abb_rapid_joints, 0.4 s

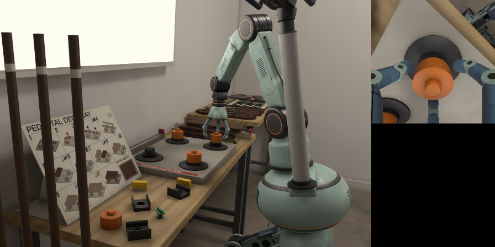R joints 40 12 121 13 39 -147, 289 -252 84, 1 0 -100, -13 99 0, 69, tips 0 -43 146, 37 21 147, -37 22 147. Torso joints 140. Base. Camera -111 1304 499, 33 -92 -22, -94 -35 5
MoveAbsJ [40.2,11.5,121.3,12.8,38.7,-147.2], vmax, fine, tool0;
g_MoveTo 69.1;
Set_thumb [0.0,-42.5,146.4];
Set_index [37.0,21.2,146.8];
Set_middle [-36.6,21.5,146.9];
Set_torso [140.4];
Set_base [0.0,0.0,0.0];

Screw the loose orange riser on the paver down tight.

MoveAbsJ [40.1,11.6,121.2,12.3,38.9,-167.3], vmax, fine, tool0;
g_MoveTo 58.3;
Set_thumb [0.0,-37.5,146.4];
Set_index [32.0,18.2,146.8];
Set_middle [-32.6,18.5,146.9];
Set_base [0.0,0.1,0.0];
